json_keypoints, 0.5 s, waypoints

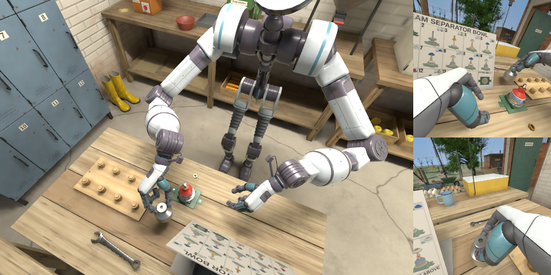R 841 -157 130, 35 45 -82, 79 -62 0, 17, tips 21 31 153, 23 82 155, 9 55 79. L 679 81 93, -1 -70 -71, -100 1 0, 19, tips 21 -30 153, 22 -85 155, 9 -54 93. Base. Camera 1013 90 899, -56 -23 -79, -40 92 2
{"right": {"points": [799.3, -210.9, 228.5, 826.4, -145.7, 129.7, 855.5, -168.5, 129.6], "thumb": [21.2, 30.9, 153.2], "index": [22.9, 81.7, 154.8], "middle": [9.0, 54.8, 79.2]}, "left": {"points": [680.7, 164.7, 178.7, 659.8, 80.8, 93.2, 699.0, 80.3, 93.2], "thumb": [21.1, -30.3, 153.2], "index": [22.4, -85.4, 154.9], "middle": [8.8, -54.3, 92.7]}, "base": [0.0, 0.0, 0.000]}

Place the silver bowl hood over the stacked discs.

{"right": {"points": [756.8, -198.6, 316.0, 788.3, -137.3, 217.2, 805.7, -150.2, 217.0], "thumb": [22.4, 45.3, 150.2], "index": [24.9, 68.0, 151.8], "middle": [9.0, 54.8, 79.1]}, "left": {"points": [680.1, 164.4, 178.9, 659.3, 80.5, 93.4, 698.5, 80.0, 93.3], "thumb": [21.2, -30.2, 153.2], "index": [22.2, -85.2, 154.8], "middle": [8.8, -54.2, 92.8]}}
